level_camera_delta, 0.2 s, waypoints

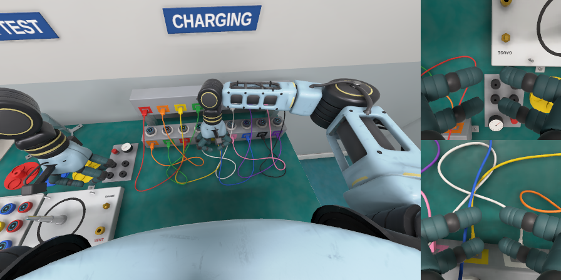R 15 474 263, 5 97 -24, -98 0 -21, 15, tips 19 -16 109, 19 15 109, -19 15 109, -19 -15 109. L -321 386 115, 2 98 -20, -100 0 -10, 14, tips 19 15 109, 19 -15 109, -19 -15 109, -19 15 109. Base. Head -6 57. Camera 1330, 0 84 54, 100 0 0

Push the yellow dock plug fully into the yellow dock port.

R507515506500499500499t500500500i500500500m500500500r500499500 L500500500500500500499t500500500i500500500m500500500r500500500 B500500500
